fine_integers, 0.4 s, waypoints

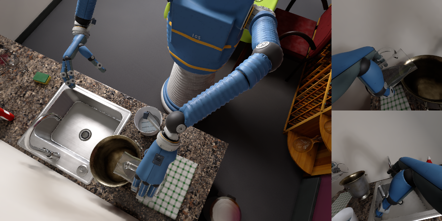R 679 -414 1206, 41 67 -62, 91 -36 21, 154, tips 26 -17 196, 37 167 199, 7 168 200, -22 168 194. L 984 117 1254, 20 -9 -97, -98 -6 -20, 108, tips 25 -14 198, 37 -146 202, 5 -148 200, -22 -147 193. Camera 1021 230 2220, -33 -16 -93, -45 89 1
67891,-41393,120575,-20585,-15502,-11628,15360,2632,-1732,19637,3711,16702,19851,697,16783,19960,-2207,16841,19372,98441,11668,125417,-22162,20971,-3266,10791,2543,-1359,19846,3715,-14643,20182,545,-14835,19955,-2185,-14661,19340

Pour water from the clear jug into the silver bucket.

67862,-41378,120606,-20589,-15528,-11614,15360,2630,-1731,19637,3711,16702,19851,695,16783,19960,-2208,16840,19372,98392,11364,125908,-21547,20628,-2170,9319,2501,-3759,19655,3677,-14265,20218,703,-13599,19864,-2247,-14316,19348
